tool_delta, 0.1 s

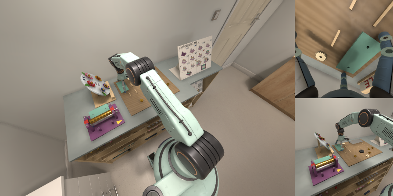R -191 661 619, 11 99 7, -85 13 -50, 142, tips 0 -110 128, 82 47 140, -82 47 141. Base. Camera 691, 0 82 57, 100 0 0

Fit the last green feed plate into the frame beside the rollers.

R500500505500500500500t500500500i500500500m500500500
